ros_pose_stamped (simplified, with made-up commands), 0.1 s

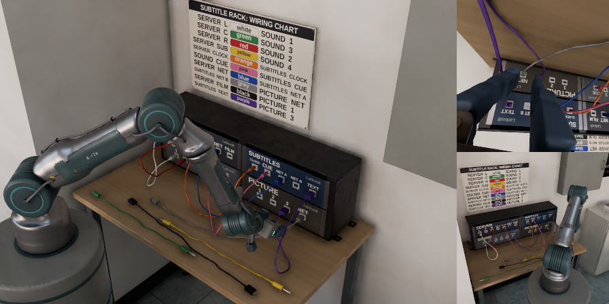R 472 -502 111, 79 -8 -61, 19 98 10, 25. Base. Camera -738 -980 1170, 76 40 -52, 46 -89 -1
pose: {position: {x: 0.4719, y: -0.5019, z: 0.1107}, orientation: {x: 0.107, y: 0.891, z: 0.006, w: 0.441}}
gripper: {position: 0.0249}
base: {forward: 0.0000, left: 0.0000, turn_left: 0.000}

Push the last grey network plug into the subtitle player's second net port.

pose: {position: {x: 0.4358, y: -0.4686, z: 0.1277}, orientation: {x: 0.067, y: 0.914, z: 0.027, w: 0.400}}
